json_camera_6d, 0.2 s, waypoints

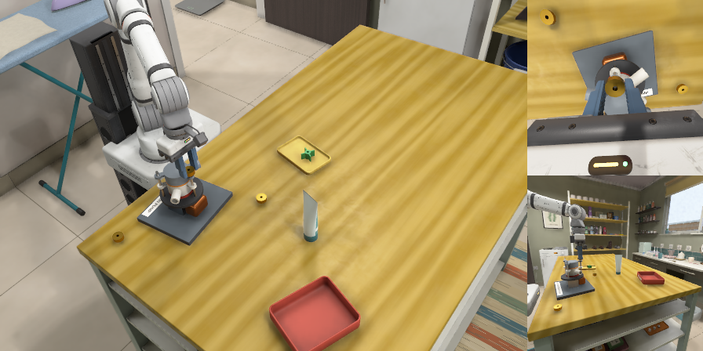R -188 -16 1256, 8 72 69, -65 56 -51, 27. Camera 1025, -7 -71 -70
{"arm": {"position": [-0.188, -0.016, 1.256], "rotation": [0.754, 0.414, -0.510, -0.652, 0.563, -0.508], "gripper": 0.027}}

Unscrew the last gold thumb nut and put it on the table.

{"arm": {"position": [-0.188, -0.017, 1.255], "rotation": [0.984, 0.057, -0.171, -0.161, 0.698, -0.698], "gripper": 0.000}}
